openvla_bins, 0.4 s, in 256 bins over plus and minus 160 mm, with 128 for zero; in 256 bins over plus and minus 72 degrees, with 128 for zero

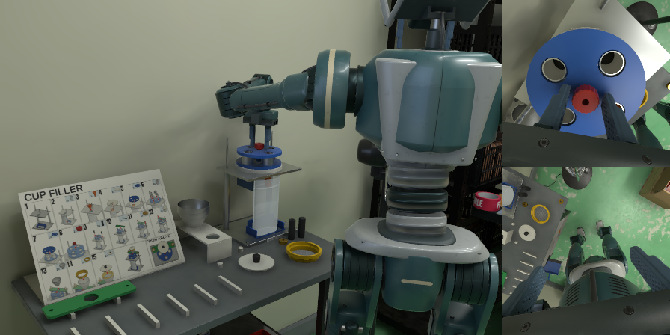R 453 -324 1303, -3 96 27, 98 8 -17, 110. L 29 -79 1696, -3 96 28, 90 15 -41, 42. Base. Camera 705, 3 -96 -27

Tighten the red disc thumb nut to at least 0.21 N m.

128 128 128 128 128 128 255 128 129 128 130 41 103 98 128 128 128
